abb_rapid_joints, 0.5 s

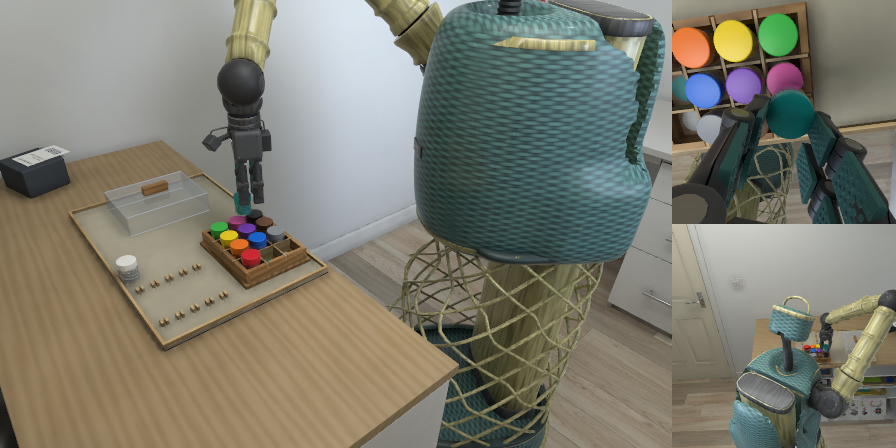R joints 136 13 47 120 124 49 68, 569 44 121, 1 -1 -100, 15 -99 1, 35. Torso joints 558. Base. Camera 494 992 623, -10 -84 -53, -99 11 2
MoveAbsJ [135.5,12.6,47.0,119.7,123.8,49.1,67.5], vmax, fine, tool0;
g_MoveTo 35.0;
Set_torso [558.0];
Set_base [0.0,0.0,0.0];

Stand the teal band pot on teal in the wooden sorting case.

MoveAbsJ [137.3,0.4,51.1,116.8,131.4,45.0,90.0], vmax, fine, tool0;
g_MoveTo 26.5;
